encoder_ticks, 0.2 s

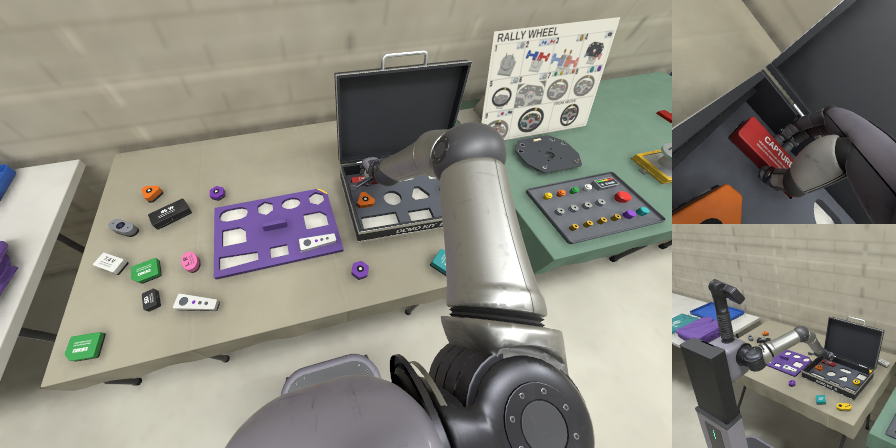R joints 105 21 10 71 7 12 -28, 651 -255 39, 17 -2 -99, 98 -8 17, 23, tips 12 21 104, 20 57 105, 5 57 105, -8 36 47. Torso joints 744. Base. Head -14 57. Camera 119 -19 663, 52 -13 -84, -25 -97 0
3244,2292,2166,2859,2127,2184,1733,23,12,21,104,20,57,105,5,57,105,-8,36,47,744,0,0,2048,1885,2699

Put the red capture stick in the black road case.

3241,2292,2168,2858,2127,2185,1734,22,12,19,104,20,57,105,5,57,105,-8,35,48,744,0,0,2048,1885,2699
